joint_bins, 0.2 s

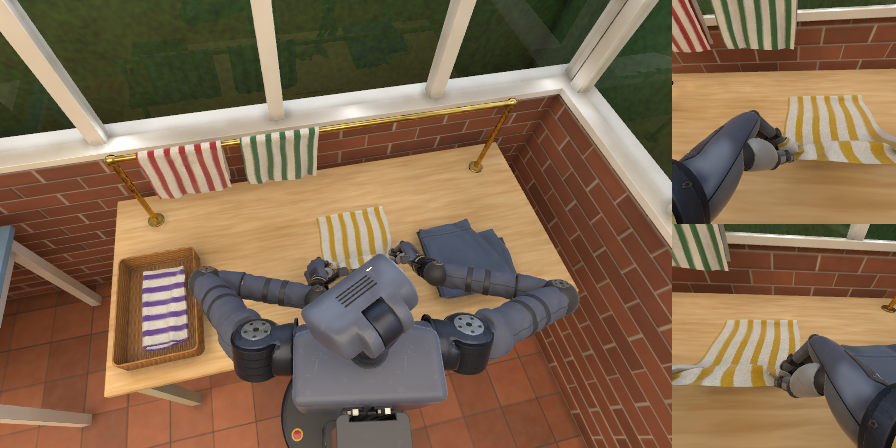R joints 57 67 -95 131 9 -44 116, 428 -148 96, 8 54 -84, 99 -14 1, 0, tips 15 40 125, 21 50 125, 4 47 126, -12 47 121, -28 49 109. L joints 53 37 -100 136 -1 -95 141, 389 50 100, 27 -47 -84, -87 -50 0, 0, tips 16 -41 126, 21 -54 127, 5 -50 126, -13 -47 121, -28 -49 110. Torso joints 733. Base. Camera -102 91 1273, 49 -5 -87, -4 -100 3

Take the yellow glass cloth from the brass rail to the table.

120 129 123 131 117 123 124 0 128 128 128 128 128 128 128 128 128 128 128 128 128 128 128 123 120 119 126 124 119 129 0 128 128 128 128 128 128 128 128 128 128 128 128 128 128 128 127 128 128 128
